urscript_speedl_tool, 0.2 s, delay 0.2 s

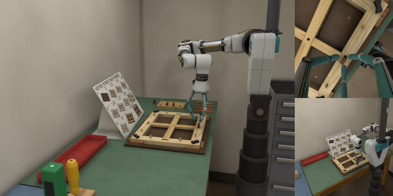R 250 480 1291, -4 100 3, 96 5 -27, 28, tips 0 -20 200, 18 10 200, -17 10 200. Base. Camera 556, -1 27 96, 100 2 0

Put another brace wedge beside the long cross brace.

speedl(in_tool([0.208, -0.108, 0.004, 0.00, 0.00, 0.00]), a=5)
rq_move(214)
set_thumb([0.000, 0.000, 0.000])
set_index([0.000, 0.000, 0.000])
set_middle([0.000, 0.000, 0.000])
set_base([0.000, 0.000, 0.00])
